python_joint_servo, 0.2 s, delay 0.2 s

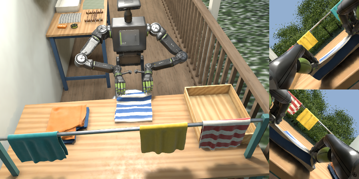R joints 70 35 -111 119 -27 -82 103, 509 -72 882, 72 4 -70, 68 18 71, 0, tips 15 45 123, 22 50 126, 4 49 126, -13 47 121, -27 49 109. L joints 43 43 -80 121 -33 -67 84, 508 100 882, 71 -4 -70, -69 17 -70, 0, tips 13 -39 125, 21 -50 126, 2 -49 126, -12 -46 122, -28 -48 109. Torso joints 392. Base. Camera 1878 -24 2119, -75 2 -66, 5 100 -3
right.servo_j([1.226, 0.618, -1.944, 2.070, -0.464, -1.424, 1.796])
right.gripper.move(0.000)
right.move_thumb(0.015, 0.045, 0.123)
right.move_index(0.022, 0.050, 0.126)
right.move_middle(0.004, 0.049, 0.126)
right.move_ring(-0.013, 0.047, 0.121)
right.move_little(-0.027, 0.049, 0.109)
left.servo_j([0.756, 0.748, -1.394, 2.107, -0.572, -1.178, 1.466])
left.gripper.move(0.000)
left.move_thumb(0.013, -0.039, 0.125)
left.move_index(0.021, -0.050, 0.126)
left.move_middle(0.002, -0.049, 0.126)
left.move_ring(-0.012, -0.046, 0.122)
left.move_little(-0.028, -0.048, 0.109)
torso.move(0.392)
base.move(0.000, 0.000, 0.000)

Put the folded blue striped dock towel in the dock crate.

right.servo_j([1.338, 0.637, -1.851, 2.007, -0.197, -1.252, 1.722])
right.move_thumb(0.020, 0.079, 0.103)
right.move_index(0.018, 0.029, 0.115)
right.move_middle(0.005, 0.037, 0.119)
right.move_little(-0.028, 0.049, 0.109)
left.servo_j([0.921, 0.711, -1.343, 2.031, -0.237, -1.135, 1.352])
left.move_thumb(0.020, -0.079, 0.102)
left.move_index(0.018, -0.027, 0.113)
left.move_middle(0.005, -0.037, 0.119)
left.move_ring(-0.012, -0.047, 0.122)
left.move_little(-0.028, -0.049, 0.109)
